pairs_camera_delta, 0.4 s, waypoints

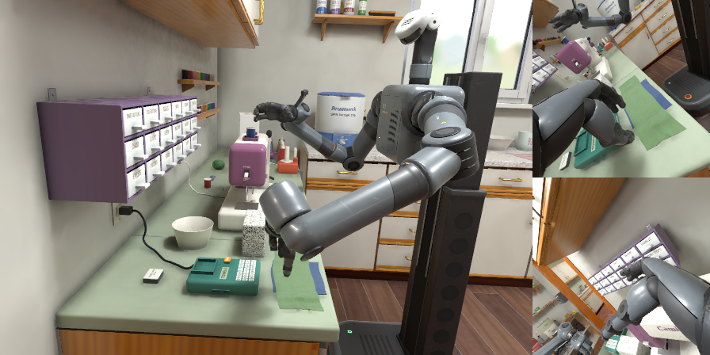R 29 -222 1209, -4 39 -92, -98 -20 -5, 96, tips 17 -13 122, 29 106 124, 6 107 125, -18 107 121. L 46 184 773, -3 92 40, -3 40 -92, 47, tips 17 -15 124, 26 -78 125, 6 -79 124, -13 -41 67. Camera 477, 4 -97 -25

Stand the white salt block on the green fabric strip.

R: position x=+0 y=+0 z=+0 | L: position x=+0 y=+1 z=+0 rotation rx=-0.1 ry=-0.4 rz=+0.0 grip=+34 thumb thumb_x=+0 thumb_y=+21 thumb_z=+0 index index_x=+2 index_y=-20 index_z=+1 middle middle_x=+0 middle_y=-18 middle_z=+2 ring ring_x=+0 ring_y=-14 ring_z=+37
